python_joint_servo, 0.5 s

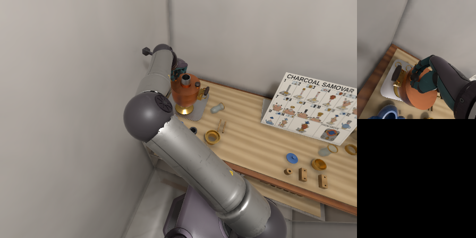R joints -74 60 -54 71 23 41 43, 568 409 256, -1 1 -100, 99 -14 -2, 19, tips 15 29 124, 25 63 126, 7 64 125, -10 40 59, -21 40 53. Torso joints 749. Base. Camera 5 181 858, 48 18 -86, 35 -94 0
arm.servo_j([-1.288, 1.049, -0.940, 1.238, 0.400, 0.719, 0.748])
arm.gripper.move(0.019)
arm.move_thumb(0.015, 0.029, 0.124)
arm.move_index(0.025, 0.063, 0.126)
arm.move_middle(0.007, 0.064, 0.125)
arm.move_ring(-0.010, 0.040, 0.059)
arm.move_little(-0.021, 0.040, 0.053)
torso.move(0.749)
base.move(0.000, 0.000, 0.000)

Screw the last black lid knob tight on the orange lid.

arm.servo_j([-1.320, 1.157, -1.060, 1.118, 0.395, 0.935, 1.049])
arm.gripper.move(0.004)
arm.move_thumb(0.017, 0.046, 0.119)
arm.move_index(0.022, 0.054, 0.123)
arm.move_middle(0.006, 0.055, 0.122)
arm.move_ring(-0.010, 0.042, 0.056)
arm.move_little(-0.022, 0.042, 0.051)
